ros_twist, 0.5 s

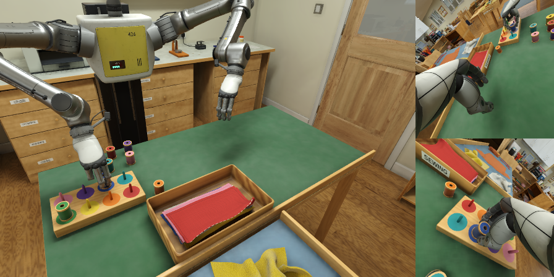R 644 -264 826, 0 0 -100, 100 0 0, 25, tips 15 28 134, 27 71 136, 7 68 135, -12 47 60. L 628 217 937, 0 0 -100, -64 77 0, 50, tips 13 -18 134, 25 -84 135, 7 -83 135, -11 -84 131. Base. Camera 1289 -303 1360, -69 47 -55, 54 84 4

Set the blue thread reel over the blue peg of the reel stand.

right_twist: {linear: {x: 0.000, y: 0.000, z: 0.000}, angular: {x: 0.00, y: 0.00, z: 0.00}}
right_gripper: {position: 0.041}
right_thumb: {thumb_x: -0.003, thumb_y: -0.025, thumb_z: -0.002}
right_index: {index_x: 0.002, index_y: 0.025, index_z: -0.001}
right_middle: {middle_x: 0.000, middle_y: 0.023, middle_z: 0.000}
right_ring: {ring_x: -0.001, ring_y: -0.003, ring_z: 0.008}
left_twist: {linear: {x: 0.000, y: 0.000, z: 0.000}, angular: {x: 0.00, y: 0.00, z: 0.00}}
left_gripper: {position: 0.050}
left_thumb: {thumb_x: 0.000, thumb_y: 0.000, thumb_z: 0.000}
left_index: {index_x: 0.000, index_y: 0.000, index_z: 0.000}
left_middle: {middle_x: 0.000, middle_y: 0.000, middle_z: 0.000}
left_ring: {ring_x: 0.000, ring_y: 0.000, ring_z: 0.000}
cmd_vel: {linear: {x: 0.000, y: 0.000}, angular: {z: 0.000}}
